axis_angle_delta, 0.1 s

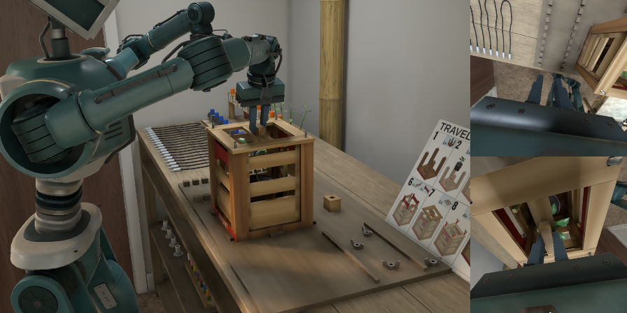R 451 137 270, -7 25 -97, -95 -30 -1, 17. L 315 380 328, 0 -1 -100, 30 -96 0, 22. Base. Camera 375 -1131 638, 1 94 -33, 100 -3 -4

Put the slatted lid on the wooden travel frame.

right position: 0.0 0.0 -0.3; gripper: 3.0
left position: 0.0 0.0 0.0
base: 0.0 0.0 0.0
